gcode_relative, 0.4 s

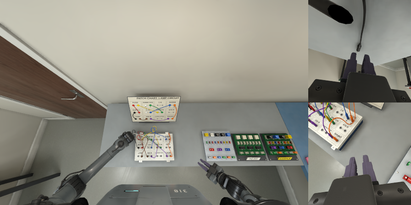R 84 -324 205, 45 46 -77, 71 -70 0, 17. L 203 290 69, -22 52 -83, -92 -40 0, 17. Base. Head 0 69. Camera 216 0 1015, 36 0 -93, 0 -100 0

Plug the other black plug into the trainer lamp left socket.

T2 G91 G1 X2.2 Y2.4 Z-15.8 A1.2 B0.3 C-0.5 S17.1
